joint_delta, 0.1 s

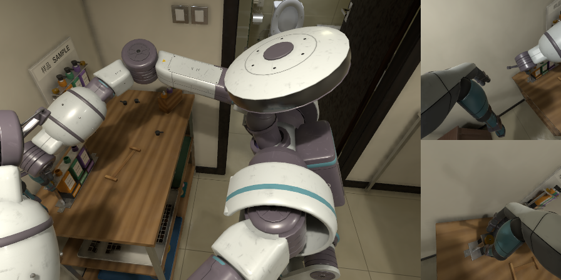R joints 127 8 -115 78 71 -82 112, 853 61 972, -1 0 -100, 78 -63 0, 35, tips 21 30 153, 34 86 154, 9 86 154. L joints 100 57 -30 121 73 -113 46, 608 307 1306, 0 0 -100, -100 0 0, 119, tips 21 14 152, 30 -130 154, 6 -130 154. Torso joints 453. Base. Camera 157 497 1761, 14 -70 -70, -98 -20 1

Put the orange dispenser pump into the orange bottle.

R504501503501502497497501t501498500i499502500m500502500 B500500500
